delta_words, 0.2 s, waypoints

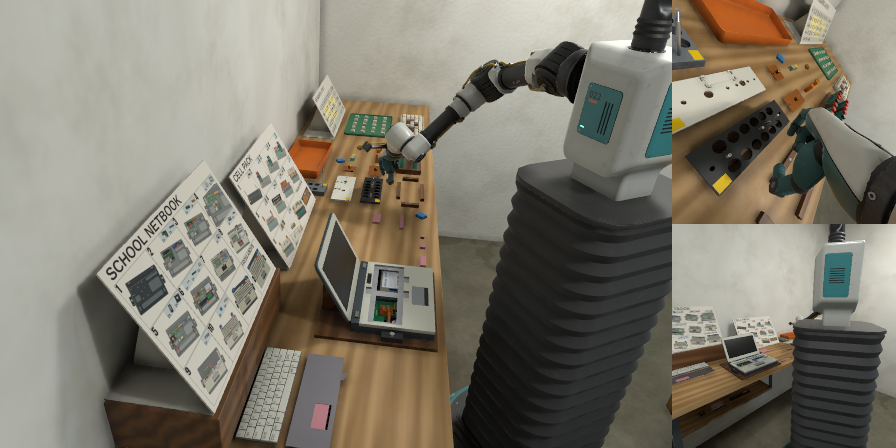R 200 750 1620, 10 100 2, -20 0 98, 30, tips 16 16 107, 16 78 108, 6 44 74, -10 40 66, -22 39 60. Base. Camera 810, 2 50 87, 100 -3 0

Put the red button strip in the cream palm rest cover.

R right 14 down 2 away 66 cw 3 open 1t500499500i500500500m500500500r500500500l500500500
